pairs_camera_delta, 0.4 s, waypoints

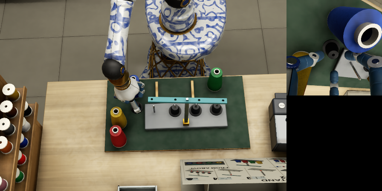R -32 23 1569, 26 44 86, 95 4 -30, 46, tips 0 -31 146, 27 16 146, -27 15 146. Base. Camera 2401, -7 -43 -90

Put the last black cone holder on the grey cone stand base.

position x=-2 y=+0 z=+1 rotation rx=-0.1 ry=-0.2 rz=+0.0 grip=-1 thumb thumb_x=+0 thumb_y=+0 thumb_z=+0 index index_x=+0 index_y=+0 index_z=+0 middle middle_x=+0 middle_y=+0 middle_z=+0 | base forward=+0 left=+0 turn_left=+0.0
